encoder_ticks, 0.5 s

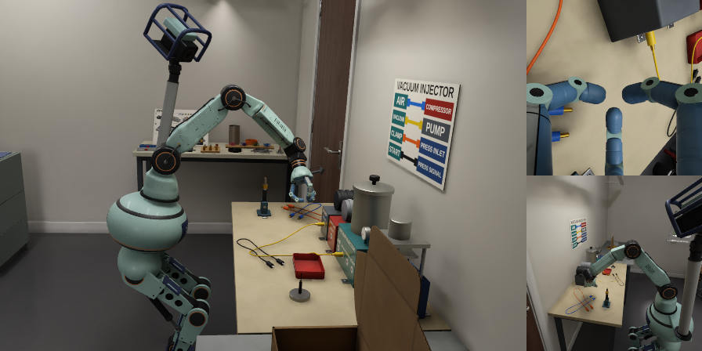R joints -4 30 93 126 -54 -3, 547 -117 900, 15 -63 -76, -75 -57 33, 20, tips 0 -18 132, 15 9 133, -16 9 133. Torso joints 196. Base. Camera 206 -1767 1439, 9 96 -25, 100 -8 4
1997,2388,3109,3481,1438,2013,20,0,-18,132,15,9,133,-16,9,133,196,0,0,2048

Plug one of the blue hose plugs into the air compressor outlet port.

1957,2511,2883,3620,1205,2104,20,0,-18,132,16,9,133,-16,9,133,196,0,0,2048
